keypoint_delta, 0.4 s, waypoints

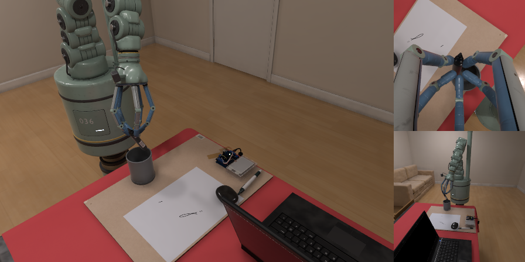R -205 496 714, -1 92 -40, -42 36 83, 18, tips 0 -23 191, 16 -5 190, 7 9 188, -7 9 187, -11 -3 188. Camera 1452, -3 57 82, 100 4 0

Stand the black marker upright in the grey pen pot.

R496501506481511524488496497t500509498i493502497m500500500r500500500l500500500
